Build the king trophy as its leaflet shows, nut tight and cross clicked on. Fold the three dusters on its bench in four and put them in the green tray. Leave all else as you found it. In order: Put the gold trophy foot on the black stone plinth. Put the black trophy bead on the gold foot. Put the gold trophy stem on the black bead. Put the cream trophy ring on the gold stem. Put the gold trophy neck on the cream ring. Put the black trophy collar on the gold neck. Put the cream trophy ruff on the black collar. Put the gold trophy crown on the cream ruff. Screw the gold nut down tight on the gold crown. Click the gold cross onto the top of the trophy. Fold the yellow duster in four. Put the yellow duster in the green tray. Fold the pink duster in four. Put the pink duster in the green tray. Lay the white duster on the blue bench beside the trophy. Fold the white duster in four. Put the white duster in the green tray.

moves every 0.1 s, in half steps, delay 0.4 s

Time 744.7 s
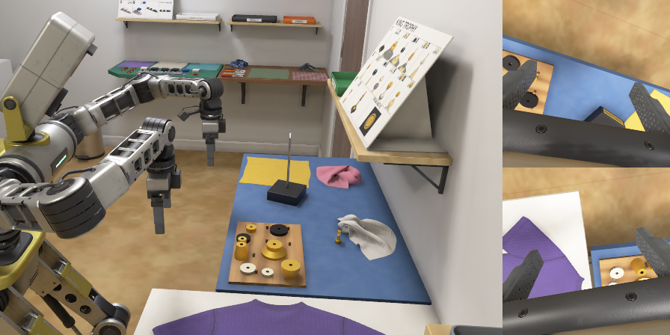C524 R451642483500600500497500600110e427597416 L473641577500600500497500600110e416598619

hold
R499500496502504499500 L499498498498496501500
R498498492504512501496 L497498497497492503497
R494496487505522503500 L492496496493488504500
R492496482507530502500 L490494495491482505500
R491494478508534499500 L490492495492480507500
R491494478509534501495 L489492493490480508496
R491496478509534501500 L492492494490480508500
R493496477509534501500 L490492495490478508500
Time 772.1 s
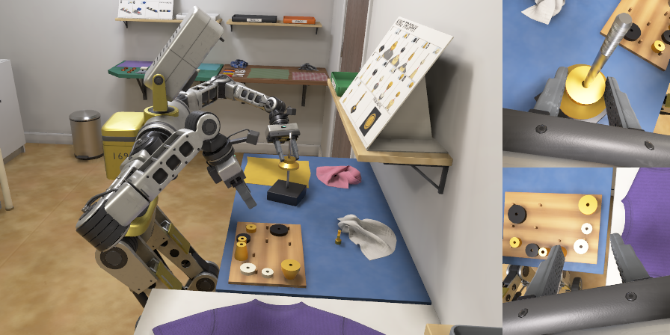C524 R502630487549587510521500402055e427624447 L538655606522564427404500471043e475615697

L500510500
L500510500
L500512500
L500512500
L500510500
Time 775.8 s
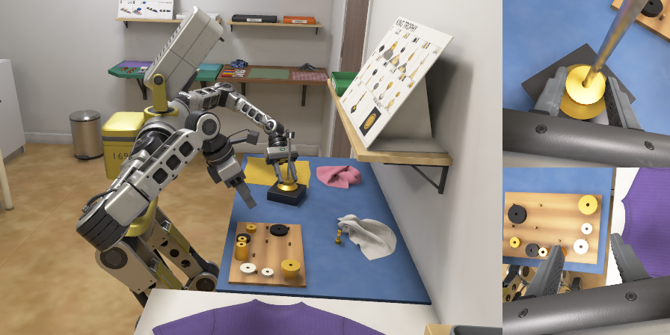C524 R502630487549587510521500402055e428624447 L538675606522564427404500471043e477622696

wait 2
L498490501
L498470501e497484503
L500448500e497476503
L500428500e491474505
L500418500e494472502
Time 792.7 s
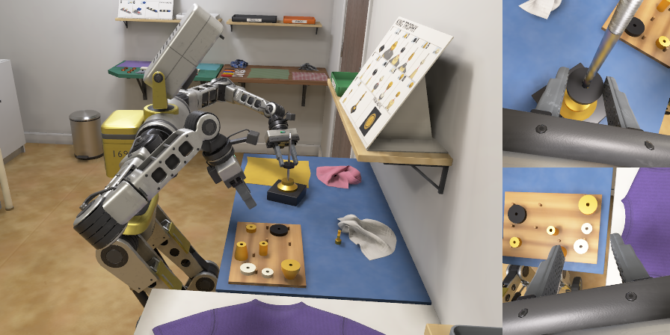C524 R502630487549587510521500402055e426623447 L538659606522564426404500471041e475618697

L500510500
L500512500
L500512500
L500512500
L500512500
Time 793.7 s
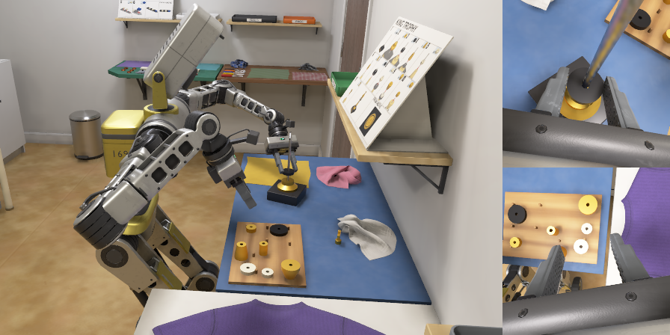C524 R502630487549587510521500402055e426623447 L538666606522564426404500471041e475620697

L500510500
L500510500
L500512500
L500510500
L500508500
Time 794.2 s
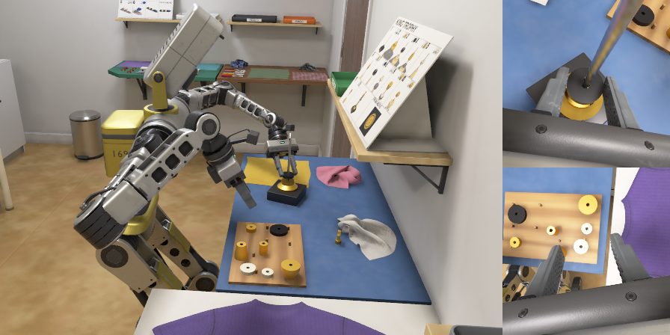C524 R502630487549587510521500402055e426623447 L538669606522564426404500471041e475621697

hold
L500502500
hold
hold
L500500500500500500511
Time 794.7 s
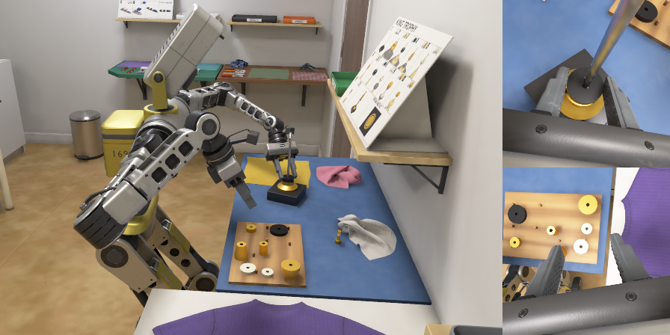C524 R502630487549587510521500402055e426623447 L538672606522564426404500471041e476622696

hold
hold
hold
hold
hold
L500488500
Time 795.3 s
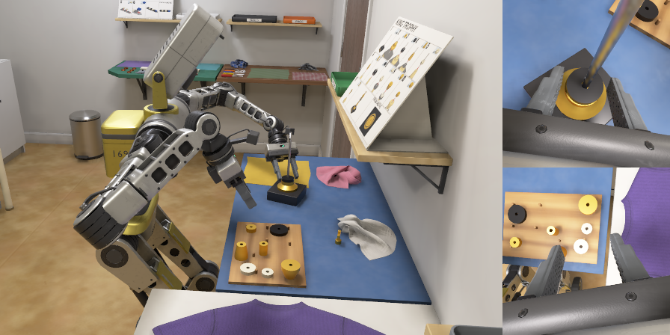C524 R502630487549587510521500402055e426623447 L538672606522564426404500471052e476622696

L500466500
L500442500
L500422500
L500408500
L500406500e499466498
L500406500e501464497
L500406500
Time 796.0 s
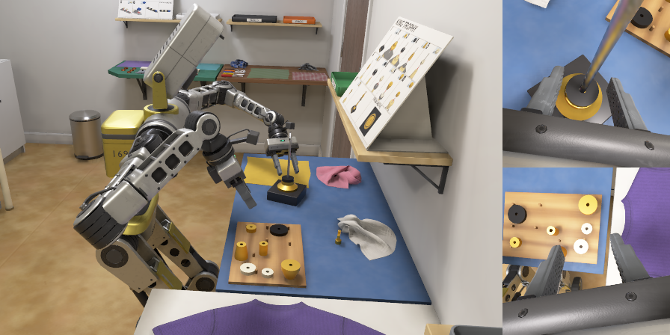C524 R502630487549587510521500402055e426623447 L538660606522564427404500471052e475619697

L499406498
L499406498
L500428500
L500466500
hold
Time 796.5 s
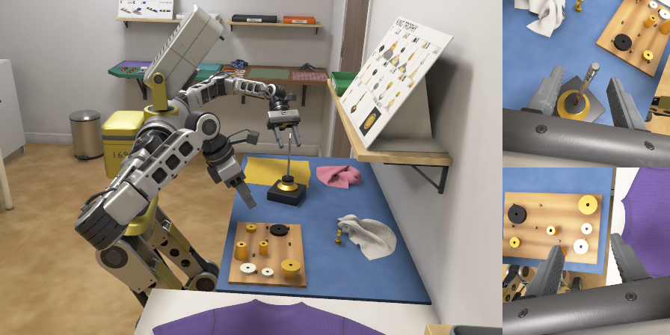C524 R502630487549587510521500402055e427624447 L538637606522564427404500471052e475610697

hold
L493470483
L480444464
L464460442e515466482
L456492428500500500497
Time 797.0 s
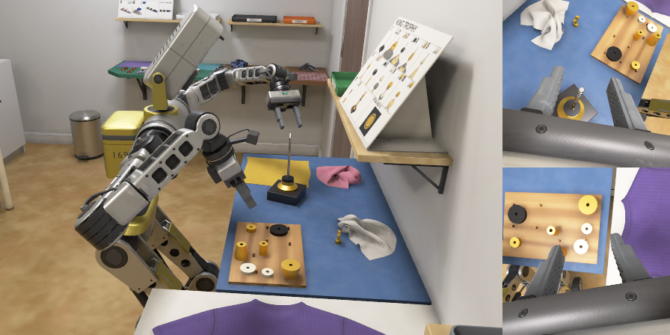C524 R502630487549587510521500402055e427624447 L538624606522564427404500471052e476607696

L453506421500500500500
L451508419
L451510421
L451510421
L451512421e531458452
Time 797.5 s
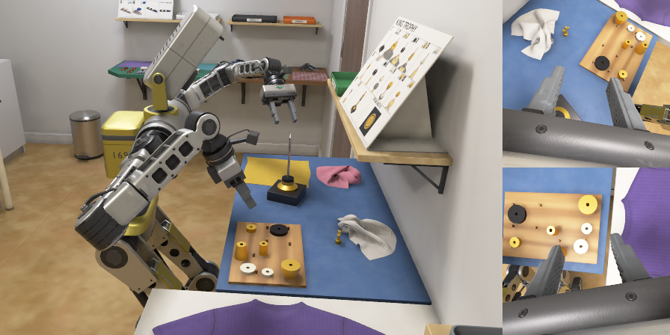C524 R502630487549587510521500402055e427624447 L530617592522564427404500471049e481600691

L453512421
L457520419500498500500
L464530421500496500500
L471540423498496501500
L476548426498494501497
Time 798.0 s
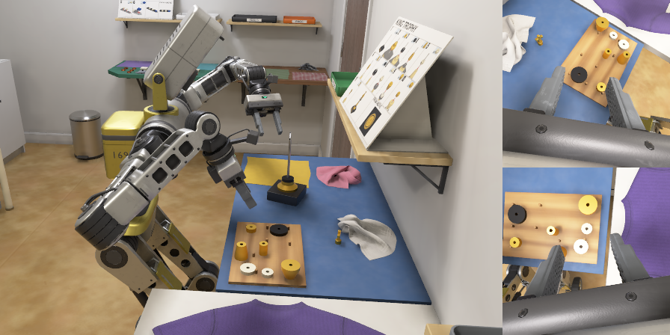C524 R502630487549587510521500402055e427624447 L516620570522564427404500471049e490590679

L481554428500492500500
L483556428500492500500
L483556428498492501500
L483556428498492501500e534530405
L483554428500492500500
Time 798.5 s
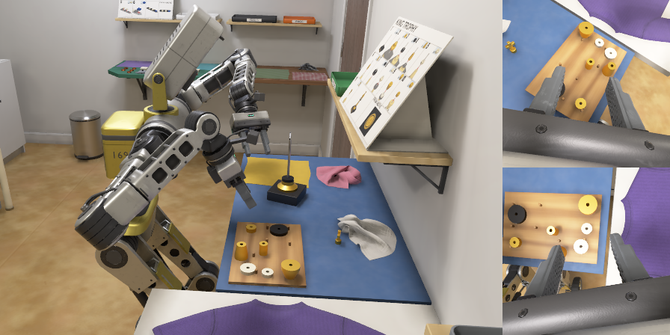C524 R502630487549587510521500402055e427624447 L508631549525564428405500467046e500583657

L483556428500492500500
L483556430500492500500
L484556432500492500500e506544408
L485562435500492500500e500546416
L487570447500494500500e499556431
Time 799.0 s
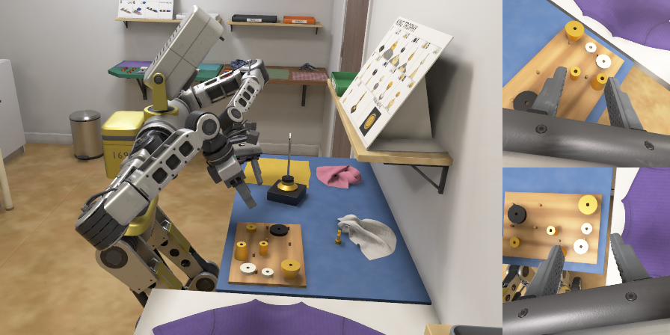C524 R502630487549587510521500402055e427624447 L503646529530564430408500461046e509592631

L492572469e500558456
L498568488e500548475
L501558497
L500542500
L501522502
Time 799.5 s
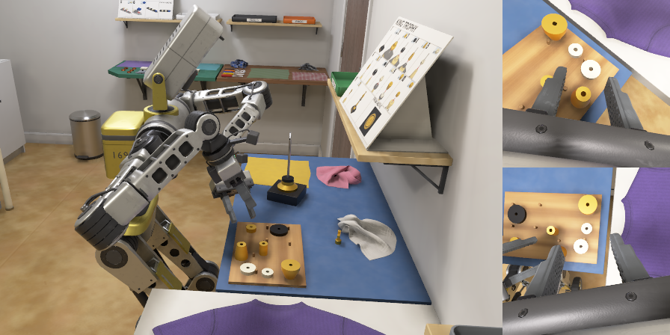C524 R502630487549587510521500402055e427623447 L498665511534565432410500455046e509606610

hold
hold
L500500500
hold
L500504500
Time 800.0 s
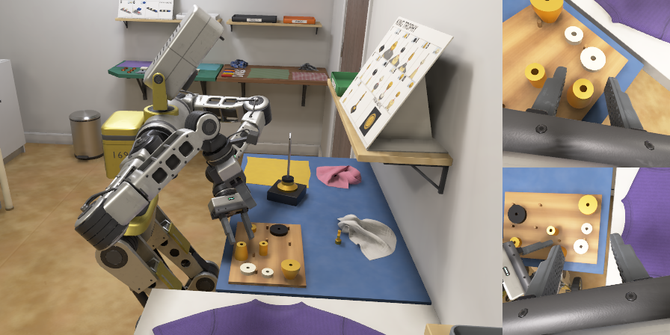C524 R502630487549587510521500402055e427624447 L498675511534564432411500455046e510612609

L500506500
L500510500
L500512500
L500512500
L500510500
L500510500
L500512500
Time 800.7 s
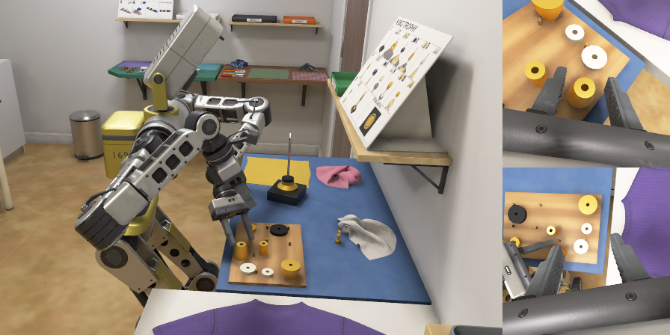C524 R502630487549587510521500402055e427624447 L498676511534565432411500455046e510614608

L500512500
L500512500
L500512500e499504496
L500512500e501502496
L500510500
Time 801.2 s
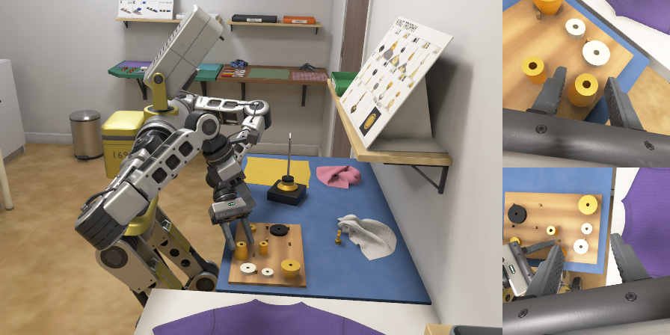C524 R502630487549587510521500402055e427624447 L498679511534565432411500455046e510617608

L500510500
L500512500
L500512500
L500510500
L500510500
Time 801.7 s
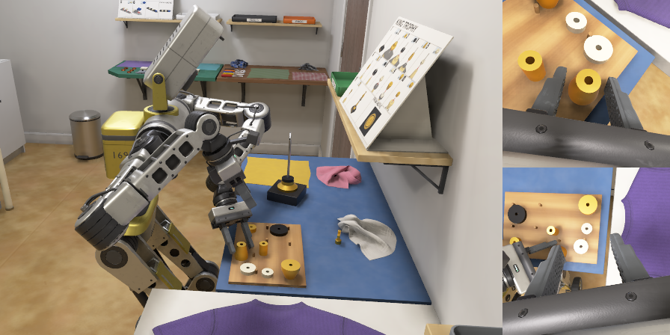C524 R502630487549587510521500402055e427624447 L498683511534565432411500455046e509618608

L500510500e499526504
L502508499e501530508
Le500522506
L500502500
hold
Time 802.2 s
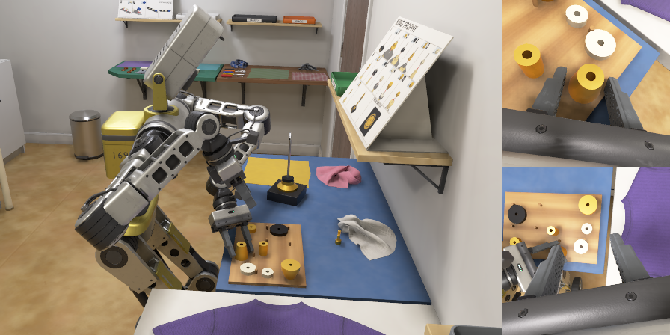C524 R502630487549587510521500402055e427623447 L498686511534565432411500455046e509622608

hold
L500502500500500500493
hold
L500502500500500500493
hold
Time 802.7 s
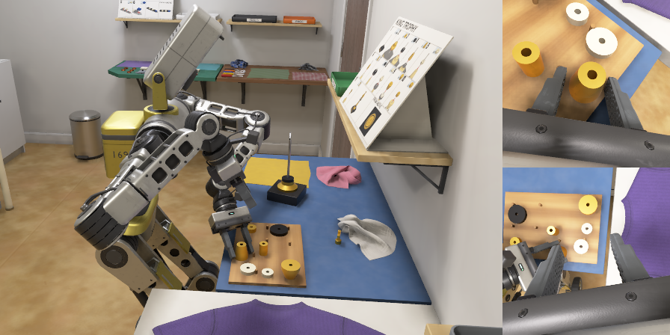C524 R502630487549587510521500402055e427623447 L498686511534564432411500455046e509625609

L500502500500500500493
hold
hold
L500502500501500502504
hold
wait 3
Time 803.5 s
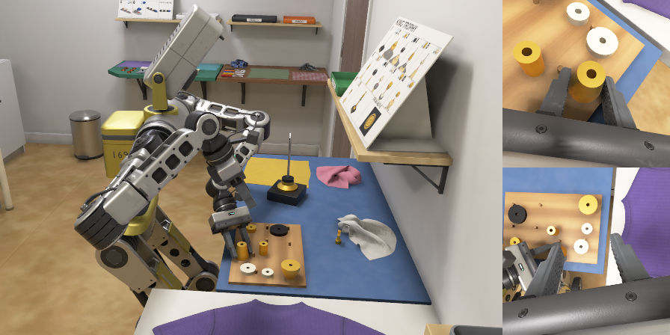C524 R502630487549587510521500402055e427623447 L499686511534564431411500455036e509625609

L500480500
L500456500e502466499
L500430500e506446504
L501414502e503438510
L503408510e502432518
L506410519499502498500e501432529
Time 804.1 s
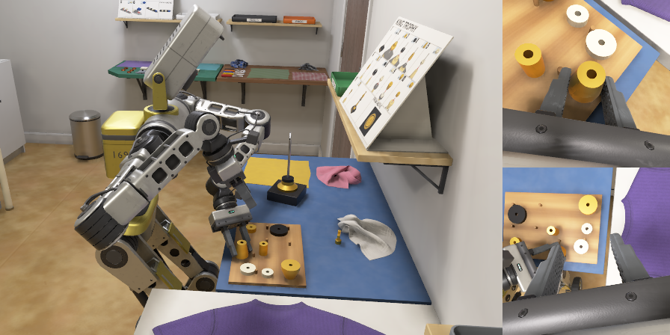C524 R502630487549587510521500402055e427623447 L499682511534565432411500455036e510622609

L507414529499506498500
L510418539500508500500
L515424546500508500500
L516428549500508500500e492444574
L515430552500508500500e487446576
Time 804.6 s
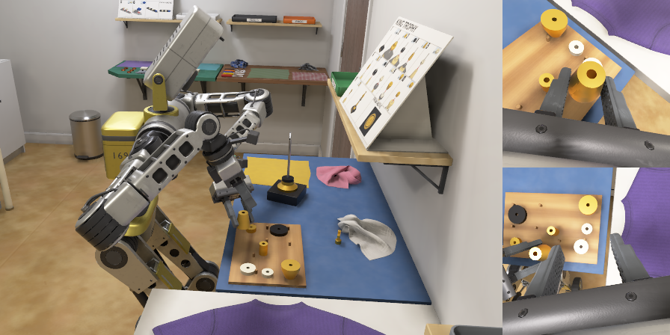C524 R502630487549587510521500402055e427624447 L500656516533564431409500458036e511604616

L515428554500508500500e484454579
L518430555500508500500e480464580
L519432557500508500500e475470580
L520438561500508500500e473482580
L526448567500508500500e474496582
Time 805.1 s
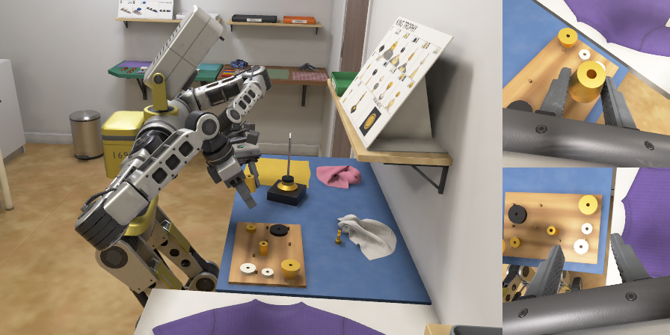C524 R502630487549587510521500402055e427624447 L504636531527564428406500465036e508590637

L532462574
L536474579501502502500
L537486581501502502500
L539496582
L539500582
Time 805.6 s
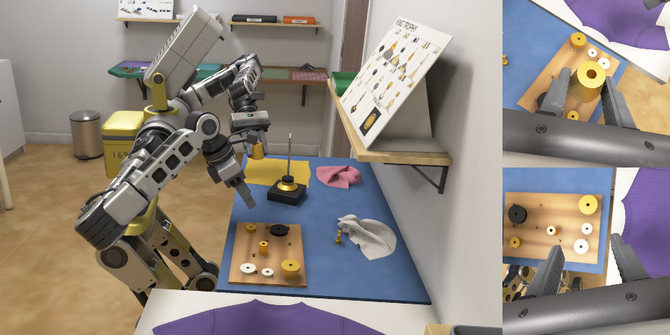C524 R502630487549587510521500402055e427624447 L510622547523564427405500470036e501587659

L539502582
L539500582
L539500582
L541500581e460526545
L541502581e462522538
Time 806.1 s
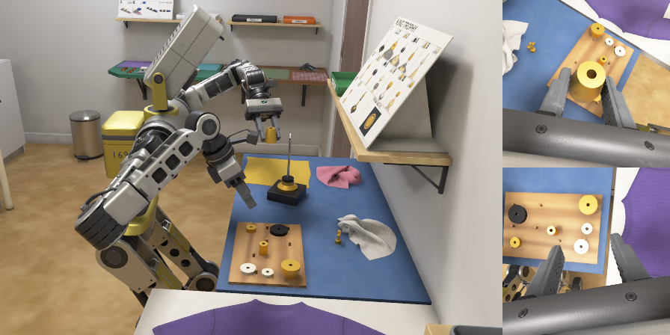C524 R502630487549587510521500402055e427624447 L520621570522564426404500471036e493598679

L539500582e464522533
L539502580e466520530
L534506573
L531512562
L519520538
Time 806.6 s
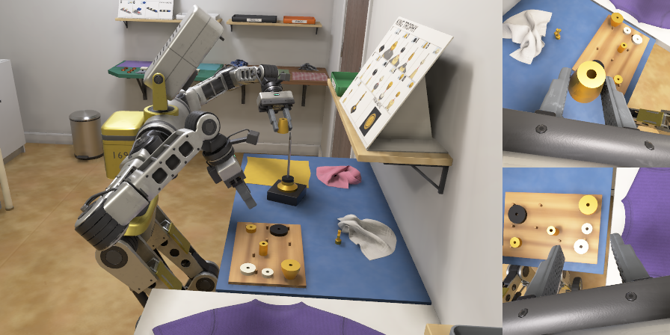C524 R502630487549587510521500402055e427624447 L531621592522564427404500471036e482605691

L507526517
L501518504
hold
L500500500
hold
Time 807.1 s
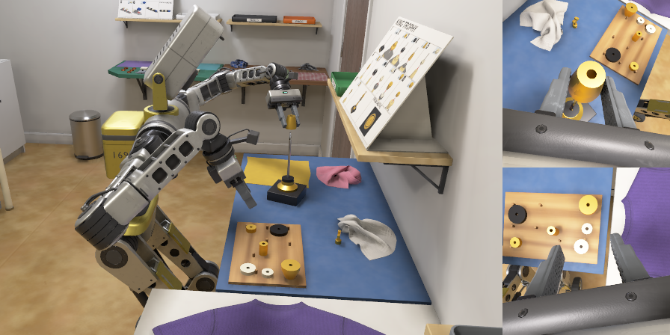C524 R502630487549587510521500402055e427624447 L538625606522564427404500471036e477610695

hold
L500502500
L500504500
L500506500
L500508500
L500508500
L500506500
L500506500
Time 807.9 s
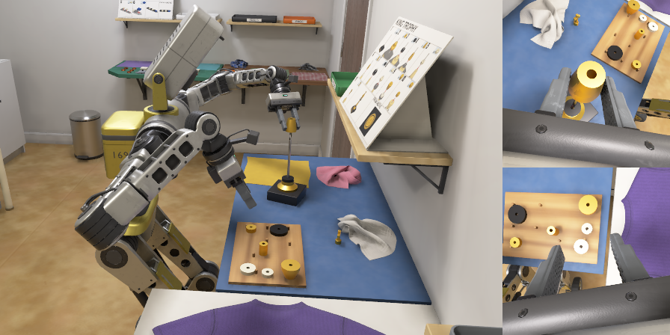C524 R502630487549587510521500402055e427624447 L538627606522564427404500471036e477610696

L500508500
L500510500
L500510500
L500510500
L500510500
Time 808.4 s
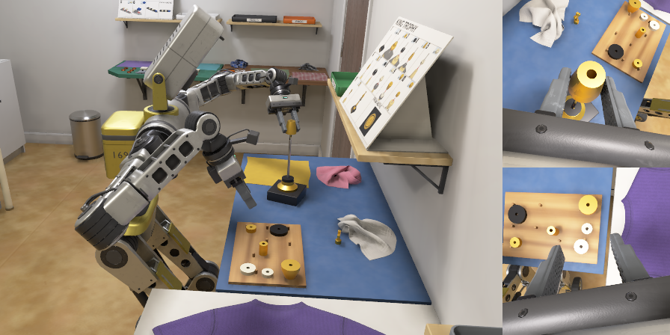C524 R502630487549587510521500402055e427624447 L538628606522564427404500471036e476611696

L500510500
L500512500
L500512500
L500510500
L500510500
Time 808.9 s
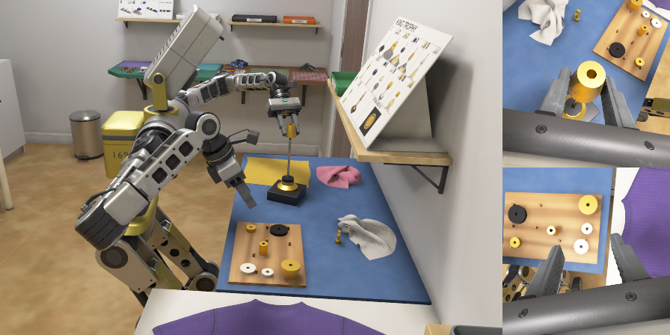C524 R502630487549587510521500402055e427624447 L538631606522564427404500471036e476612696

L500512500
L498514501
L500500500
hold
hold
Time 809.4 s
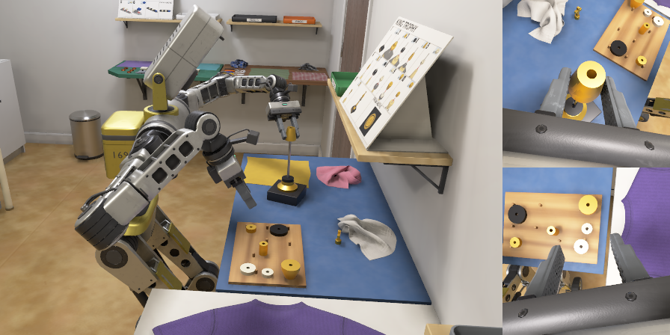C524 R502630487549587510521500402055e427624447 L538634606522564426404500471036e476613696

hold
hold
hold
L498500501
L498502501
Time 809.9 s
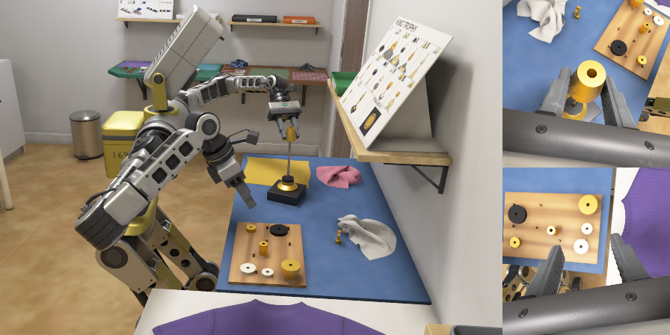C524 R502630487549587510521500402055e427624447 L538634606522564427404500471036e476613696

L499506503
L499508503
L499512503
L499514503
L501500502501500502500
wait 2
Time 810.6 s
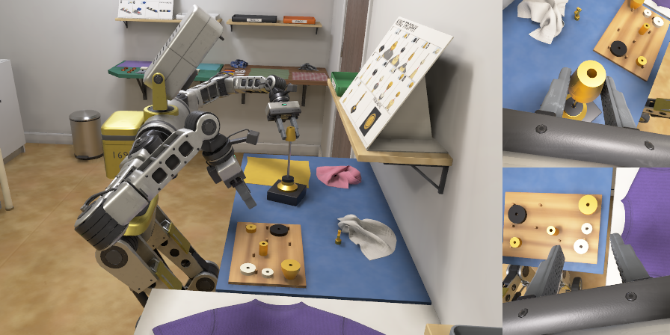C524 R502630487549587510521500402055e427624447 L538634606523563426404501471036e475613697

hold
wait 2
L498500501502500499500
L498504501
L498506501
L498506501
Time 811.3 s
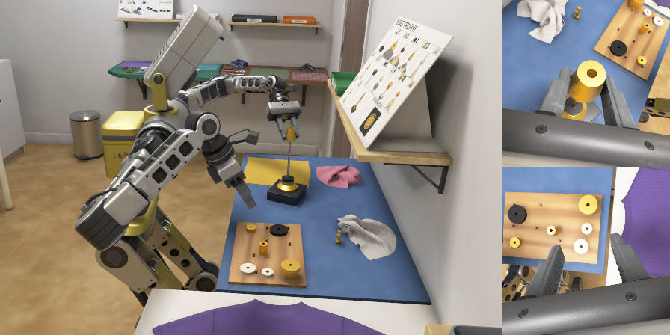C524 R502630487549587510521500402055e427624447 L538634606522564426404500471036e476613697

L498506501
L498506501
L500506500
hold
L498502501
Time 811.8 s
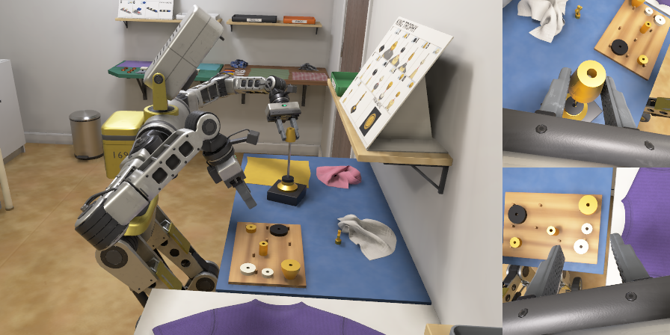C524 R502630487549587510521500402055e427624447 L538635606523564427404500471036e475614697

L498504501
L498506501
L498506501
L498506501
hold
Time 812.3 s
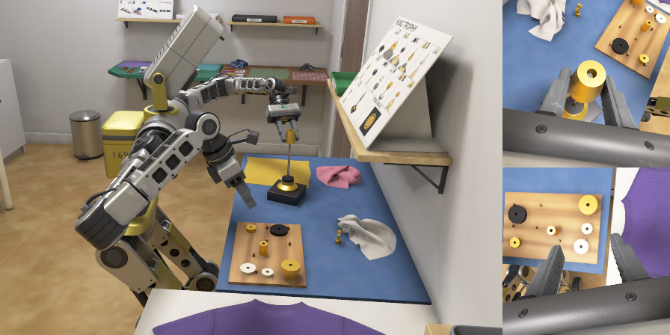C524 R502630487549587510521500402055e427624447 L538636606523564427404500471036e475614697

L498504501
L498506501
hold
hold
L498502501
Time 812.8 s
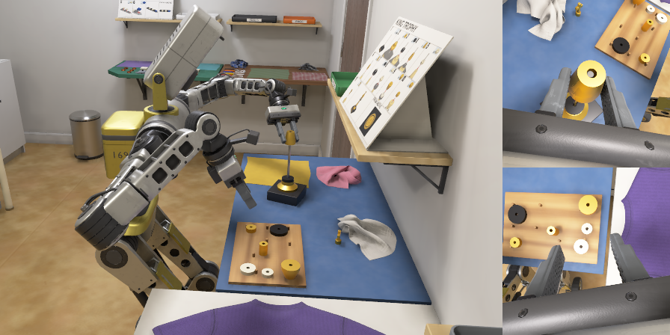C524 R502630487549587510521500402055e427624447 L538638606523564427404500471036e475614697

L498504501
hold
L498504501
hold
hold
